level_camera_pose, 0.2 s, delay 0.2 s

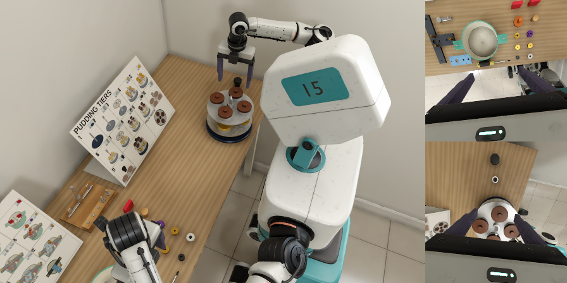R 92 929 994, 0 100 -1, 94 0 -35, 105. L -156 862 240, 0 100 0, 38 0 92, 128. Base. Camera 1123, 0 80 60, 100 -1 0
R523732498500600499594500465105 L461715310500600500538500592128 B500500500

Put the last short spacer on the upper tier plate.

R526744517500600500596500472069
